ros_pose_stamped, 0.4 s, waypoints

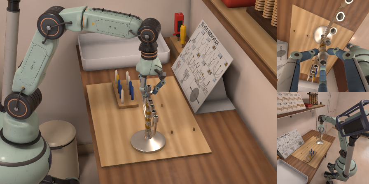R 430 -191 256, 0 1 -100, -98 21 0, 27, tips 0 -21 146, 19 11 146, -18 10 146. Base. Camera 27 -1601 1201, 21 81 -54, 97 -25 0
pose: {position: {x: 0.4303, y: -0.1908, z: 0.2563}, orientation: {x: -0.627, y: 0.779, z: 0.002, w: 0.002}}
gripper: {position: 0.0270}
thumb: {thumb_x: 0.0000, thumb_y: -0.0214, thumb_z: 0.1456}
index: {index_x: 0.0195, index_y: 0.0108, index_z: 0.1459}
middle: {middle_x: -0.0182, middle_y: 0.0101, middle_z: 0.1462}
base: {forward: 0.0000, left: 0.0000, turn_left: 0.000}

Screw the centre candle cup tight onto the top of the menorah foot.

pose: {position: {x: 0.4301, y: -0.1909, z: 0.2560}, orientation: {x: -0.634, y: 0.773, z: 0.002, w: 0.002}}
gripper: {position: 0.0353}
thumb: {thumb_x: 0.0000, thumb_y: -0.0248, thumb_z: 0.1455}
index: {index_x: 0.0221, index_y: 0.0124, index_z: 0.1459}
middle: {middle_x: -0.0224, middle_y: 0.0130, middle_z: 0.1461}
